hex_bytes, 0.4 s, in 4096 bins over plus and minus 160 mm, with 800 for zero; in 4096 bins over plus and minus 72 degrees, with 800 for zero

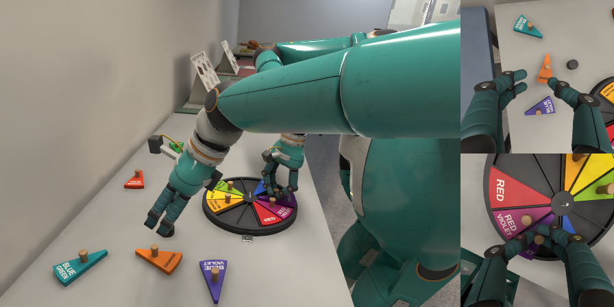R 142 407 680, -14 99 4, -62 -12 77, 3, tips 0 -11 145, 12 7 145, -12 11 147. L -94 319 433, -44 89 13, 27 -1 96, 32, tips 0 25 146, 12 -24 147, -12 -24 147. Base. Camera 460, 2 41 91, 100 -5 0

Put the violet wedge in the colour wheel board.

81981384D7D982A80CFFF800800800800800800800800800800800800800800800BF0800800800800800800800800800800800800
